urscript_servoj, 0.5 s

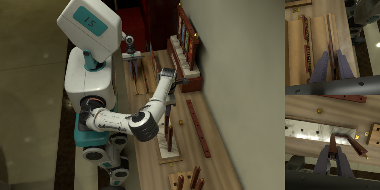R joints 126 36 -112 112 -63 80 64, 394 -139 1048, 0 0 -100, 6 -100 0, 20. L joints 90 108 -122 117 -76 58 -88, 240 388 813, 2 -44 -90, -100 -6 0, 25. Torso joints 377. Base. Camera 261 -856 2029, 1 65 -76, 99 -9 -6
servoj([2.1962, 0.6312, -1.9607, 1.9568, -1.1031, 1.3987, 1.1246]) # right
rq_move(216) # right
servoj([1.5765, 1.8773, -2.1262, 2.0374, -1.3238, 1.0147, -1.5424]) # left
rq_move(206) # left
set_torso([0.377])
set_base([0.000, 0.000, 0.0000])

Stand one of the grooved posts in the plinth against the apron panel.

servoj([2.1934, 0.6323, -1.9624, 1.9624, -1.1071, 1.3942, 1.1284]) # right
rq_move(255) # right
servoj([1.5684, 1.8605, -2.1461, 2.0218, -1.3220, 0.9841, -1.5524]) # left
set_base([0.000, 0.000, -0.0001])
